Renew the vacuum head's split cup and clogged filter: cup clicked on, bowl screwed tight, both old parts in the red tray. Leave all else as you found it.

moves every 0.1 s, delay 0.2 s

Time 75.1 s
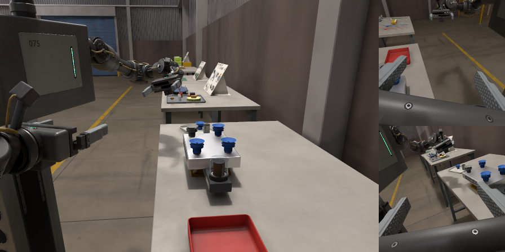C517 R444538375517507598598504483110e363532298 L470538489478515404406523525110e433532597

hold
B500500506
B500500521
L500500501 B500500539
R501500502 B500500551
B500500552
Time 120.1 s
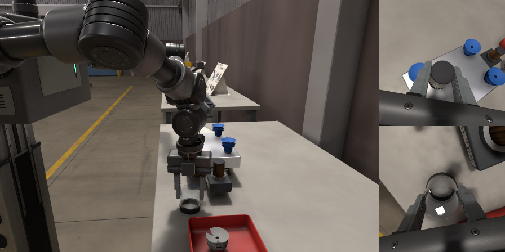C517 R501597403500600500599500489053e471493362 L520553483563564456442501418033e466525571

R499494500
R499483500
R501471500501501499500
R502464502503503498500
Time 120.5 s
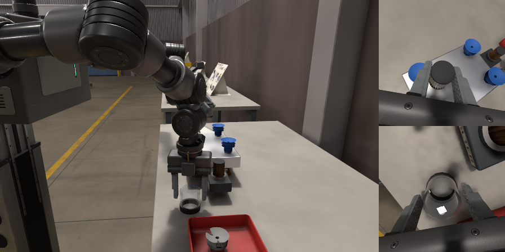C517 R501597403500600500599500488066e470493362 L520553483563564456442501418033e466525571

R504467504506506496500
R507478507510510494500
R509488508512512493500
R510492508513514493500
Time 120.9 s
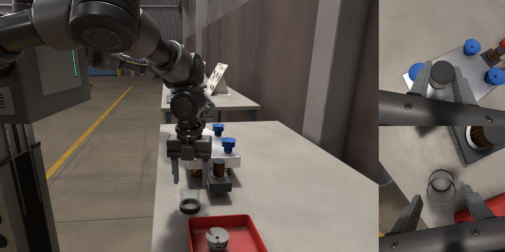C517 R501585404503600504599498484066e468485358 L520553483563564456442501418033e466525571

R510492508513514492500
R509492509514514492500
R509492509514513492500e488509475
R509492509514514492500e489508479
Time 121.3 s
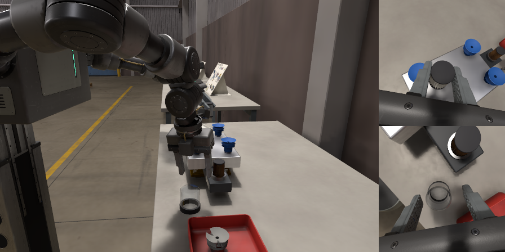C517 R505581407514597518594493467066e464487348 L520553483563564456442501418033e466525571

R510492509513514491500e490511481
R510492509513514491500
R510492508513513492500
R510491507514513492500
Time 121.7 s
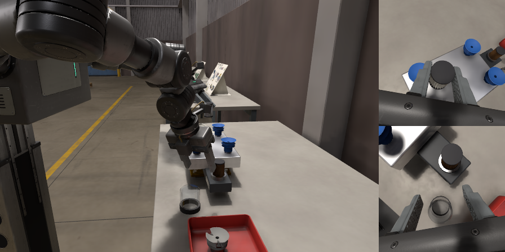C517 R508578411529590531585490448066e460491340 L520553483563564456442501418033e466525571

R509491507514513492500
R510491506514514491500
R509491506513514492500
R509492506512513493500
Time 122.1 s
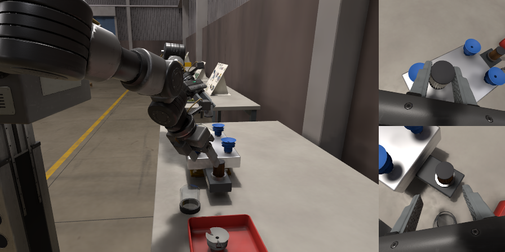C517 R512575414545580540574493433066e457497333 L520553483563564456442501418033e466525571

R508492505510511494500
R506495504508508495500
R503496503505505496500
hold
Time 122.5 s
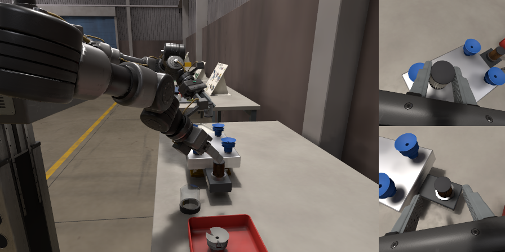C517 R516572416559569543560498420066e454503330 L520553483563564456442501418033e466525571

hold
hold
R504507503500500500482
R509514506
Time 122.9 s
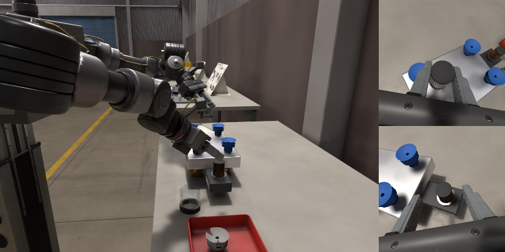C517 R517571417563564543557500418066e453505329 L520553483563564456442501418033e466525571

R513519508
R513519509e508512511
R510517507e507509511
R507513506
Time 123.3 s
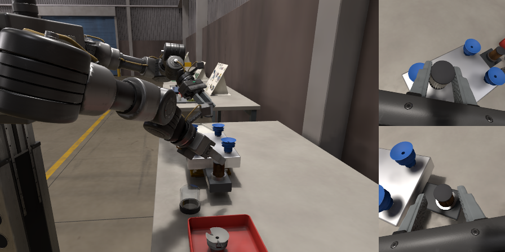C517 R520576419563565543557500418048e455509332 L520553483563564456442501418033e466525571

R506511504
R506510504
R504508503
hold
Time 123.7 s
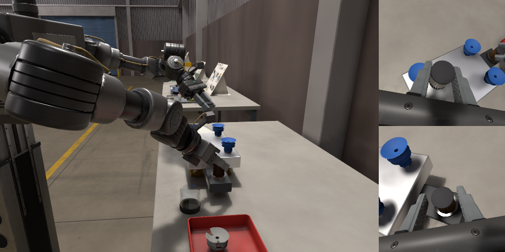C517 R523581421563565543557500418048e457512335 L520553483563564456442501418033e466525571

hold
hold
hold
hold
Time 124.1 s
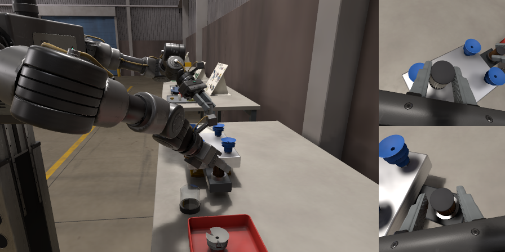C517 R524583422563565543557500418048e458514336 L520553483563564456442501418033e466525571

R500499500501500500460
R500499500501500500460
R500500500500500500460
R499500500500500500466
hold
